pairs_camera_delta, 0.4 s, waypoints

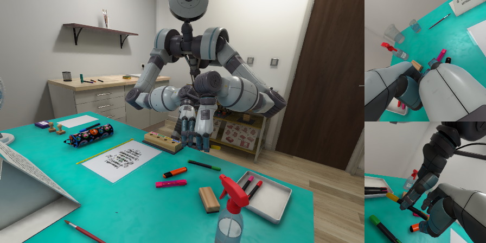R 24 87 772, -7 100 -5, -13 -6 -99, 31, tips 21 32 153, 34 84 154, 9 83 154. L 93 95 756, 14 77 62, 15 -64 76, 8, tips 21 -44 154, 35 -71 155, 9 -73 154. Base. Camera 466, 6 -94 -34

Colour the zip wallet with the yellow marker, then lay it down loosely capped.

R: position x=-41 y=-4 z=+6 rotation rx=+0.0 ry=+0.0 rz=+0.1 grip=-1 thumb thumb_x=+0 thumb_y=+0 thumb_z=+0 index index_x=+0 index_y=-1 index_z=+0 middle middle_x=+0 middle_y=+0 middle_z=+0 | L: position x=+0 y=+0 z=+0 rotation rx=-0.1 ry=+0.1 rz=-0.2 grip=-8 thumb thumb_x=+2 thumb_y=-17 thumb_z=-5 index index_x=-2 index_y=+9 index_z=-3 middle middle_x=-1 middle_y=+6 middle_z=-3 | base forward=+0 left=+0 turn_left=+0.0
